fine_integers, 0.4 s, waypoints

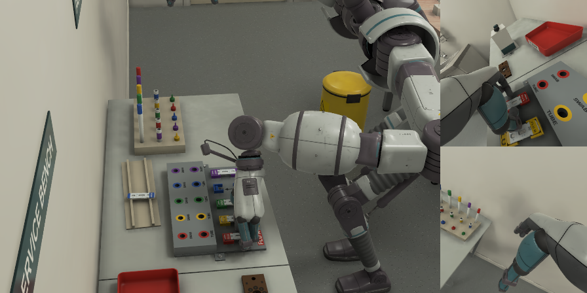R 659 -160 283, 0 0 -100, 100 0 0, 119, tips 21 -14 152, 30 130 154, 6 130 155. L 607 677 13, 3 -2 -100, 6 -100 2, 17, tips 24 -32 133, 26 -84 135, 9 -55 87. Camera 792 1739 1014, -10 -82 -57, -99 11 1
65874,-16016,28284,-22220,-22199,7,11900,2132,-1357,15191,2993,12959,15360,576,13027,15451,60717,67687,1281,31223,946,497,1743,2411,-3183,13314,2567,-8441,13479,892,-5490,8719

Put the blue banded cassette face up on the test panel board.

65873,-16010,28278,-22215,-22203,8,11900,2125,-1353,15192,2996,12954,15362,572,13023,15453,60715,67696,2102,31227,814,498,1715,2380,-3196,13350,2570,-8531,13457,892,-5437,9274
